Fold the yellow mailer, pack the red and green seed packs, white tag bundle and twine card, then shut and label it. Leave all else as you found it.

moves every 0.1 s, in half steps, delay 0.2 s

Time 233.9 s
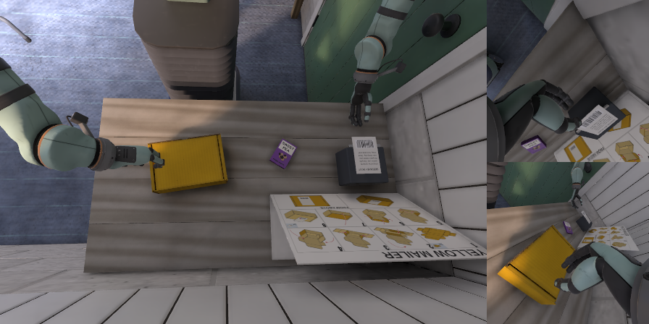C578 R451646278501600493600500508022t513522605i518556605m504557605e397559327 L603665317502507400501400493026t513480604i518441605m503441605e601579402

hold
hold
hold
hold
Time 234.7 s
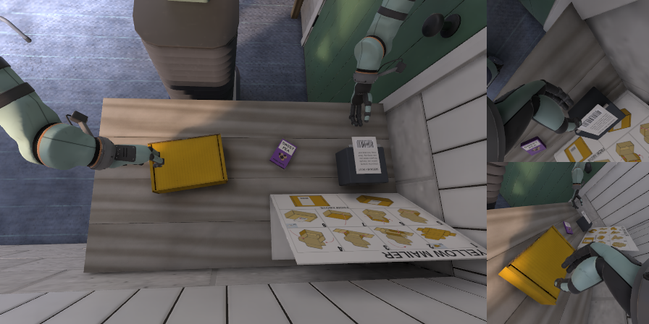C578 R451646279501600493600500508022t513522605i518556605m504557605e397559327 L603665317503507400500400493026t513480604i518441605m503441605e601578401

hold
hold
L503496478494500500500
L503498450488500499500
L501500444488500499500
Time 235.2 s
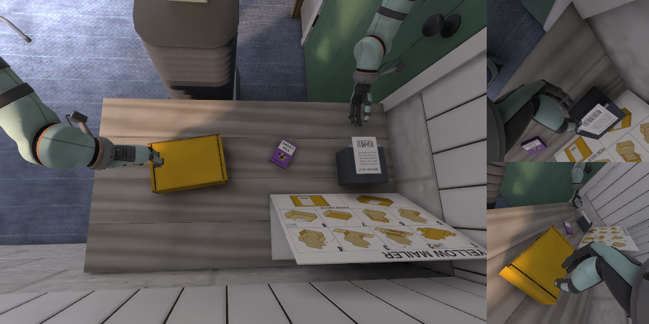C578 R451646279501600493600500508022t513522605i518556605m504557605e397559327 L603665315503505400500400495026t513480604i518441605m503441605e602580401

L499502452
L498498468
hold
hold
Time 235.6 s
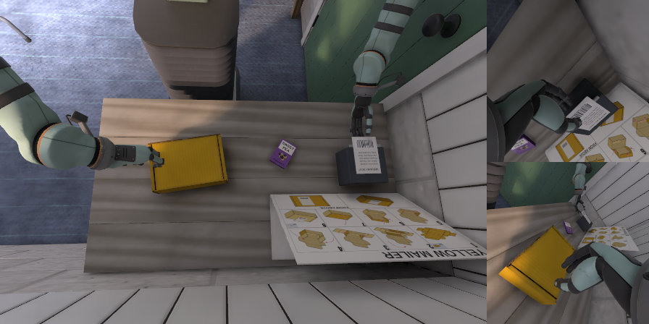C578 R451646279501600493600500508022t513522605i518556605m504557605e397559327 L604665304503500400500400500026t513480604i518441605m503441605e603589398

hold
Lt500496500i500505500m500504500
hold
Li500505500m500505500
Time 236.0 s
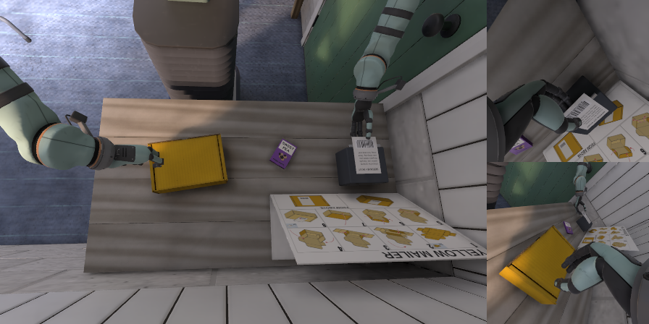C578 R451646279501600493600500508022t513522605i518556605m504557605e397559327 L603665304503500400500400500026t513480604i518441605m503441605e603589398

L498496502t500496500i500505500m500505500
Li500505500m500505500
Lt500497500i500505500m500505500
Lt500497500i500505500m500505500
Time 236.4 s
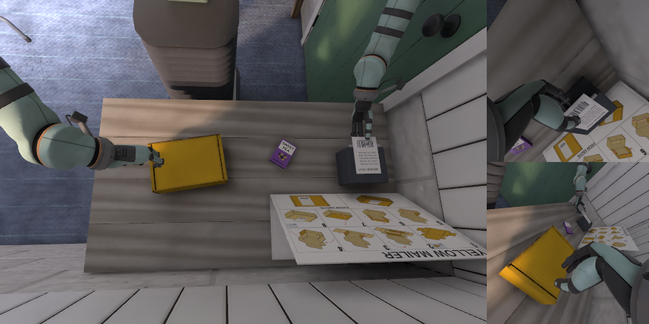C578 R451646279501600493600500508022t513522605i518556605m504557605e397559327 L603665303503500400500400500015t513475604i518448605m503447605e603589398

Lt500497500i500505500m500505500
Lt500496500i500506500m500505500
Lt500496500i500506500m500505500
Lt500496500m500505500
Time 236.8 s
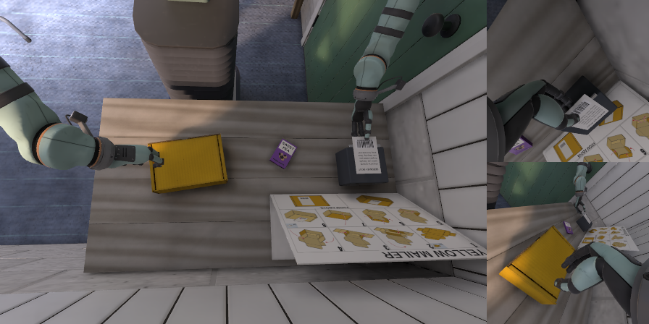C578 R451646279501600493600500508022t513522605i518556605m504557605e397559327 L603665303503500400500400500006t513472604i518453606m503453605e603589398

Lt500496500
L498492502t499500500m500501500
L500484502502500500500t500493498i499506498m500502499
L500478504504500500500t501486494i499511495m500504497
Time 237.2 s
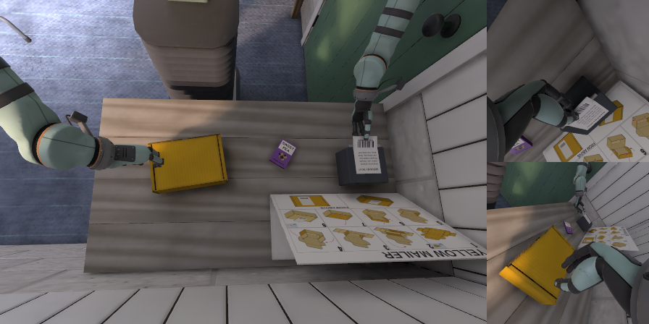C578 R451646279501600493600500508022t513522605i518556605m504557605e397559327 L603665303503500400500400500000t513469605i518457606m503457606e603589398

L498474504t502482492i498513494m501506496
L498474506498500500500
L498474506490500501500t502483493m501506497
L498478508484500501500t502482493i495509496m500507497
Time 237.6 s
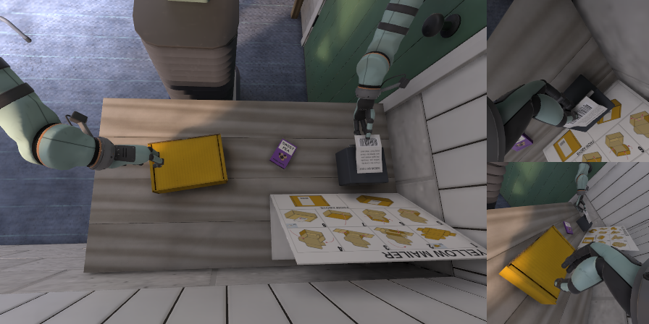C578 R451646279501600493600500508022t513522605i518556605m504557605e397559327 L603661303503502400500400498000t513467604i521461605m504458605e602583397

L499480510480500499500
L499484516480500499500
L497488522484500499500
L497490522488500499500
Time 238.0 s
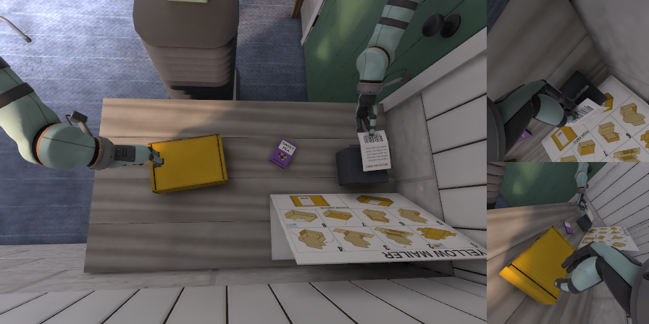C578 R451646279501600493600500508022t513522605i518556605m504557605e397559327 L603657305503490401500400510000t513468604i521462604m504458605e602587403

L499492514
hold
L498494504498500500500
Lt503481492i495510495m501507496
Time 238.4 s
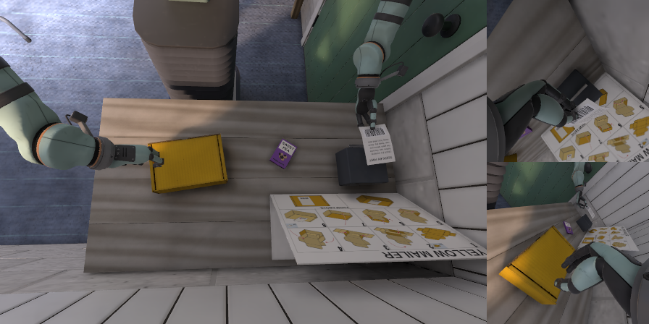C578 R451646279501600493600500508022t513522605i518556605m504557605e397559327 L603656308503483401499401517000t513468604i521462604m503458605e603589407

L498496502
hold
hold
Lt505482493i499510495
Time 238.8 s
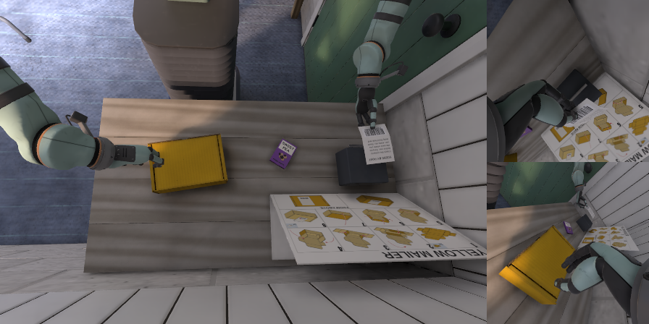C578 R451646279501600493600500508022t513522605i518556605m504557605e397559327 L603656308503483402500402517000t512467604i518460605m505458605e602589408

L496494508
L482492531
L463490550
L438490528
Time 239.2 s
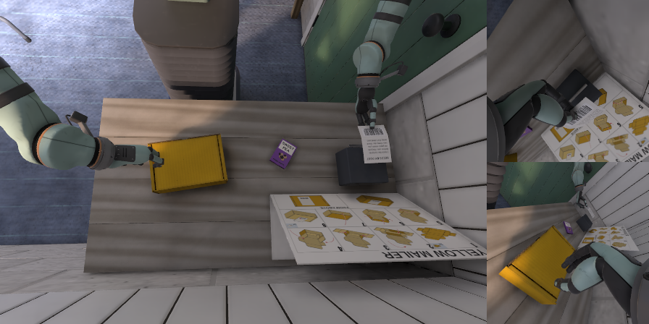C578 R451647279501600493600500508022t513522605i518556605m504557605e397559327 L603656310503483402500401517000t511467604i514459605m505459605e602587409

L417492493
L412494475
L412494469
L412494471500500502500
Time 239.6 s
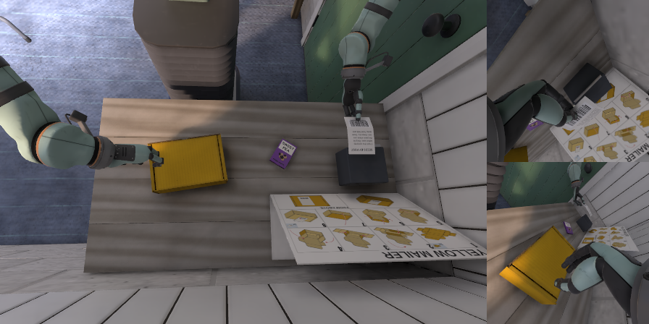C578 R450646279501600493600500508022t513522605i518556605m504557605e397559327 L588655313503482402499402517000t512467604i514459605m505459605e602586404

L410492473502500504500
L408492476504500504500
L406494478504500504500
L405494482502498506500
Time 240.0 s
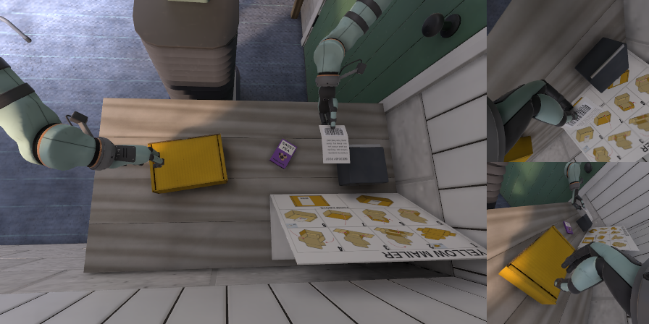C578 R451646279501600493600500508022t513522605i518556605m504557605e397559327 L569654306504483401501401517000t512467604i515459605m505459605e603600399

L405494486502498506500
L405496492504498506500
L405494494504498506500
L407494494502498506500
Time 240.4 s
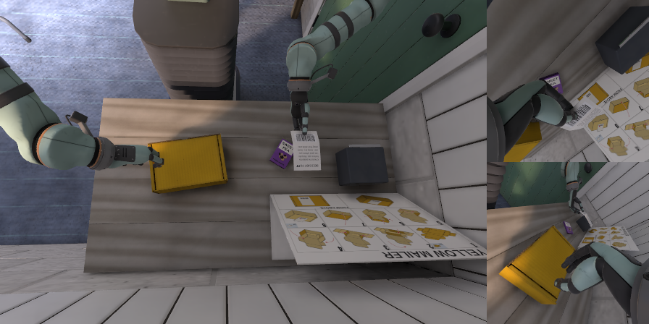C578 R451646279501600493600500508022t513522605i518556605m504557605e397559327 L547654302507486401504401514000t512467604i514459605m505459605e597621390

L405496494502498506500
L405496494502498506500
L405494494502498506500
L405494494504496506500
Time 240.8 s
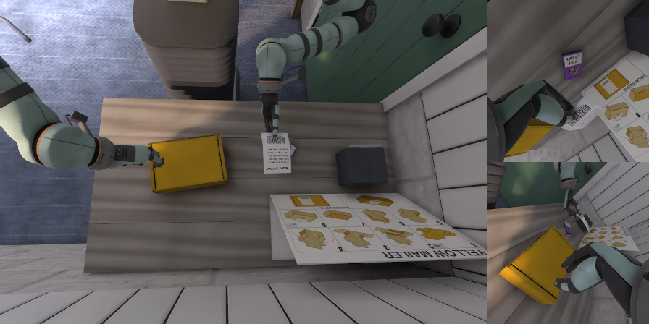C578 R451646279501600493600500508022t513522605i518556605m504557605e397559327 L527654300509489401508401512000t512467604i514459605m505459605e582641379

L405496494504496506500
L405496494502498506500
L405494494502498506500
L405494494502498506500
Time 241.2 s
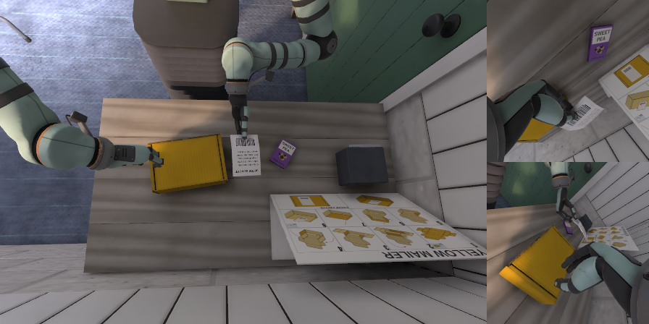C578 R450646279501600493600500508022t513522605i518556605m504557605e397559327 L505653298512493401512401509000t512467604i514459605m505459605e560654370

L407496494502498506500t506482492i502513495m499507496
L407496494504498506500
L409496494504498508500
L413498493502498506500t505482492m501504498
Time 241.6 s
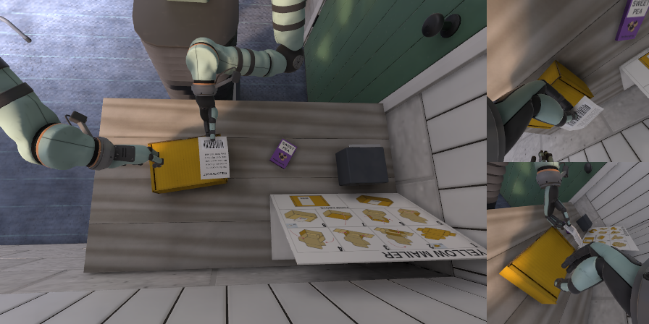C578 R450646279501600493600500508022t513522605i518556605m504557605e397559327 L484653296515495401516402507000t512467604i515459605m504459605e538659364

L424502495502498504500i501512495m501502499
L450502497502500504500
L480498497t504482492m500504497
L496498500
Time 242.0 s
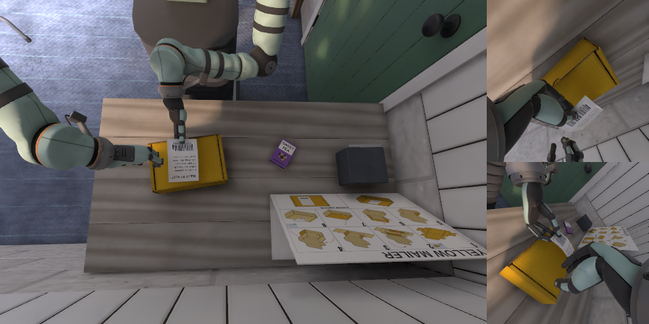C578 R450647279501600493600500508022t513522605i518556605m504557605e397559327 L465653294517498401520402505000t513467604i516459605m503458605e522658361

hold
Li500511495m501504498
hold
hold
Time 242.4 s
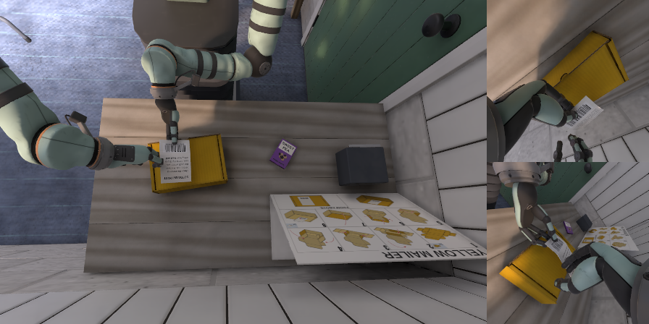C578 R450646279501600493600500508022t513522605i518556605m504557605e397559327 L465654294516499401520402505000t513466604i517459605m502458604e521658360

Li501512495m501505498
L504498500
hold
L502498502i498505498m500506496
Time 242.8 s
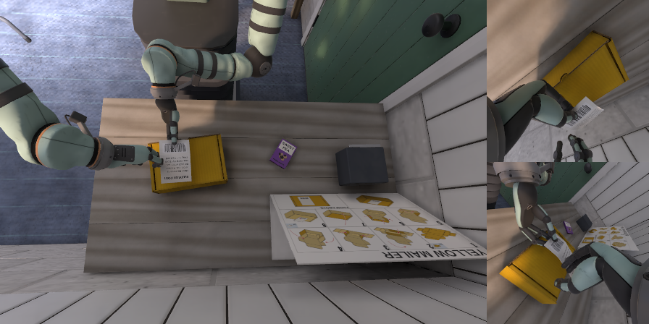C578 R450646279501600493600500508022t513522605i518556605m504557605e397559327 L465654294516499401520402505000t513467604i518460605m503458605e522658360

L502498502i497502499m500507496
hold
Li498507497m501505498
R514498503 L500500502506502498500i498510496m501504498
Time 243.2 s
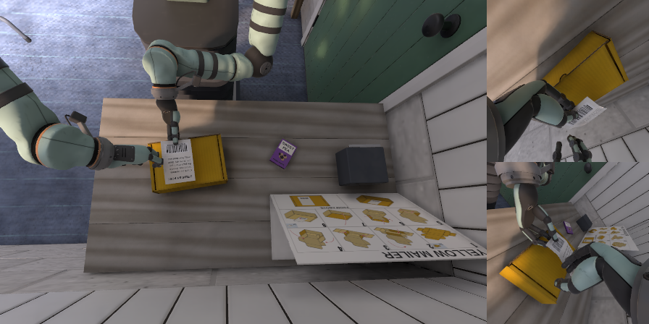C578 R450646279501600493600500508022t513522605i518556605m504557605e397559327 L465654294516499401520402505000t514466604i518459605m503459605e522658360

R538504506502498500500e517520489 L498508502518510495500
R557510509504498502500e523530487 L498514504524512495500
R561516510e529530486 L500516504522506497500
R553520511 L500516502516500501500
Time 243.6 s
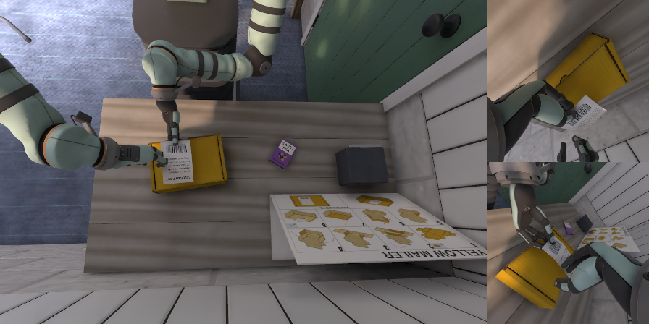C578 R456647279501600494600500509022t513522605i518556605m504557605e400562325 L464656294512507401518402495000t513466604i517459605m503459605e521658361

R539520510 L500512502508500502500
R525528509 L500510502502500500500
R510534503
R502538500 Lt502483492i499511495m501505497
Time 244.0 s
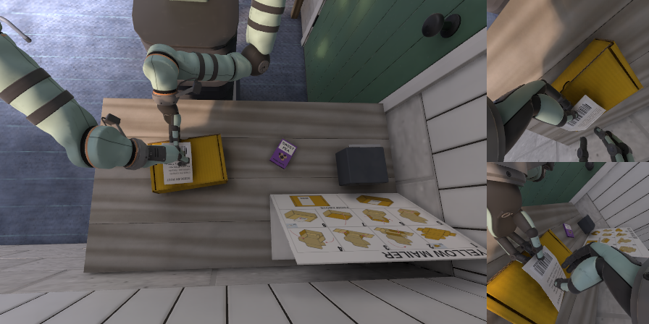C578 R466653281500600495600500509022t513522605i518556605m504557605e406567323 L464660294511517402517403485000t513466604i517459605m503459605e520658362

R500542502
R500538502
R500530504 L502498498t504483493i502514494m500506497
R500524504 Lt502490496i502508497m500504498
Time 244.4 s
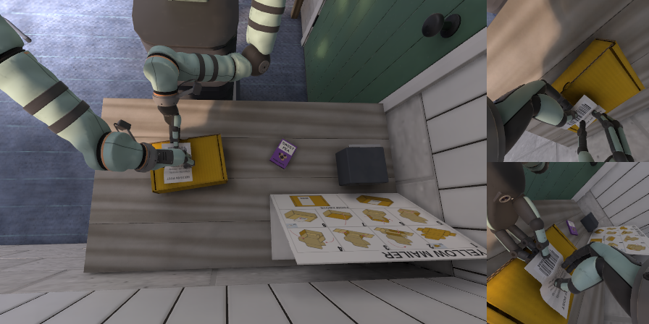C578 R467662280500600495600500509022t512521605i518556605m504557605e407574322 L464660294511517402517403485000t512467603i514459605m504458605e520658362

R498522504500500500500i500502501 L504498494t500498499i500501499m500502499
Rt503502500i501503501 Lt501499500i499499500m501502499
Lt501499500i498498500m501501499
Ri501504501 Lt501498499i499498500m501502497
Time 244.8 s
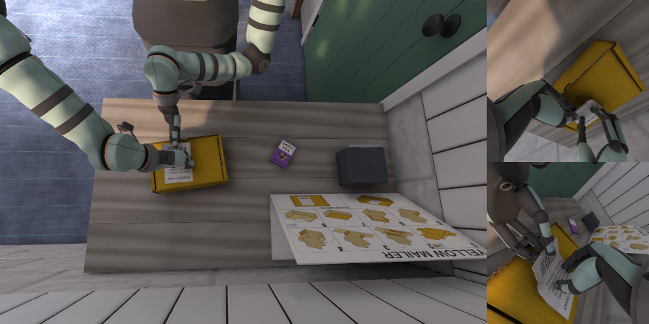C578 R467664281501600494600500509023t511521605i517555605m504557605e407575321 L464660294510518402517403484002t511470604i515458605m503454607e520658361

Rt503502500 Lt501499499i499497500m501502497
Rt503502500 Lt501504499i500491500m500496496
Lt501506499i501491500
Rt504502500i500504501 Lt501505500i502493500m500494496
